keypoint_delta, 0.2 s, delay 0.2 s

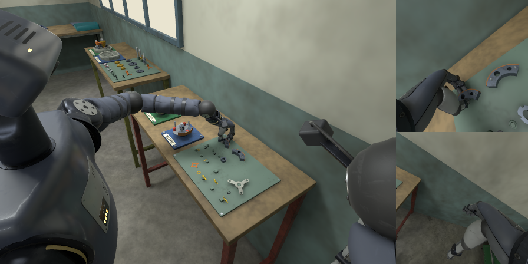R 239 316 142, 0 100 0, 95 0 30, 96, tips 15 -12 123, 21 106 124, 4 106 125, -13 107 122, -28 104 102. L 130 652 818, 0 100 0, -85 0 -53, 17, tips 15 -30 124, 24 -62 125, 6 -62 125, -10 -41 64, -21 -40 58. Base. Camera 672, 0 60 80, 100 0 0

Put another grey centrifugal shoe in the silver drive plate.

R500500500 L500494500513500508487500492t502484496i499508498m499508497r500500496l500500496 B500500500
